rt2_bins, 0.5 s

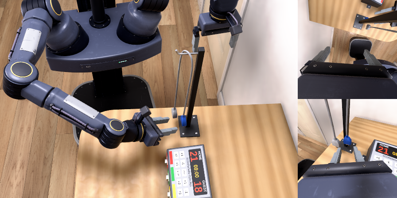R 527 158 880, -23 85 -47, 95 31 10, 39. L 402 321 1093, 0 0 -100, 0 -100 0, 110. Camera 1074 -33 1845, -56 12 -82, 22 98 0

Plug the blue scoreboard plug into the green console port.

0 127 133 123 128 128 128 165 128 128 128 128 128 128 0
